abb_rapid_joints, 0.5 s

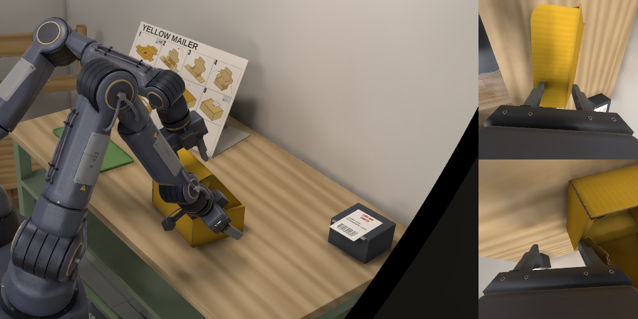R joints -38 35 -45 123 -28 -16 42, 525 -190 86, 69 7 -72, 11 97 20, 80. L joints -12 50 50 82 -66 76 -24, 501 -71 197, 34 -3 -94, 93 -11 34, 55. Torso joints 463. Base. Camera -441 -1342 1161, 56 65 -51, 78 -62 7
T_ROB_R: MoveAbsJ [-38.4,35.3,-45.3,123.0,-27.9,-16.0,41.8], vmax, fine, tool0;
T_ROB_R: g_MoveTo 79.6;
T_ROB_L: MoveAbsJ [-11.6,50.0,49.6,82.2,-65.7,76.2,-24.3], vmax, fine, tool0;
T_ROB_L: g_MoveTo 55.4;
Set_torso [463.1];
Set_base [0.0,0.0,0.0];

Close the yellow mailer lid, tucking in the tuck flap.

T_ROB_R: MoveAbsJ [-39.4,36.8,-46.0,122.7,-27.2,-15.1,41.4], vmax, fine, tool0;
T_ROB_L: MoveAbsJ [-12.4,48.2,42.9,97.9,-87.1,62.5,-3.5], vmax, fine, tool0;
T_ROB_L: g_MoveTo 50.2;
Set_torso [461.8];
Set_base [0.1,0.1,0.0];
